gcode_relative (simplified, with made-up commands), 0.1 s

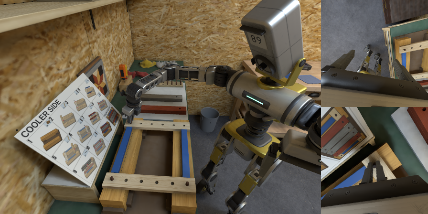R 526 -394 149, 13 -22 -97, -87 -50 -1, 11. L 388 264 389, 0 0 -100, 46 -89 -1, 110. Base. Camera 729 268 737, -41 -69 -60, -85 52 -1

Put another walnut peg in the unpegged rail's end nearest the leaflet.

T1 G91 G1 X0.0 Y0.1 Z-1.7 A0.0 B0.0 C0.0 S0.4
